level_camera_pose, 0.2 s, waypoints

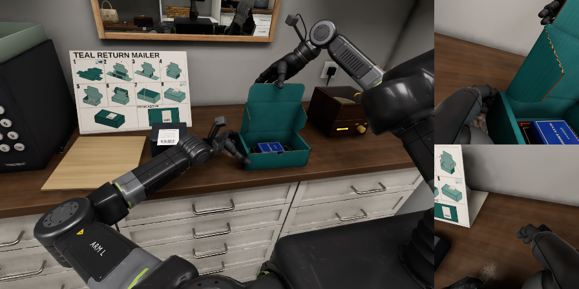R 174 268 707, -50 75 -43, -25 35 90, 96, tips 15 -36 106, 21 130 107, 4 130 108, -13 131 105, -31 125 84. L 114 441 603, 86 50 14, 17 0 -99, 96, tips 14 22 117, 21 -119 116, 4 -118 118, -12 -114 118, -28 -110 98. Base. Camera 485, 3 58 82, 100 -6 0
R544567427450575457475535590096t500500500i500500500m500500500r500500500l500500500 L528610401586550514517500401096t500500500i500500500m500500500r500500500l500500500 B500500500

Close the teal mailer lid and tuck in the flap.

R544568426449575457475534590096t497501500i500499500l500500499 L529610401586550514517500401096t500493503i500507504m500503502r500502501
